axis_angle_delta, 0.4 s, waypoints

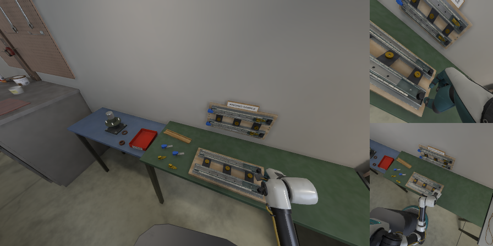R 412 -307 90, 0 0 -100, 98 -18 0, 15, tips 15 26 124, 15 68 125, 6 44 74, -10 40 66, -21 39 60. Base. Camera 74 13 698, 75 16 -64, 20 -98 0

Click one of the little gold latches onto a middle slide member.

position: -0.1 -2.0 0.0; rotation: 0.01 0.00 -1.00 9.8; gripper: 1.6; thumb: 0.0 0.0 0.0; index: 0.0 -0.1 -0.1; middle: 0.0 0.0 0.0; little: 0.0 0.0 0.0
base: 0.0 0.0 0.0
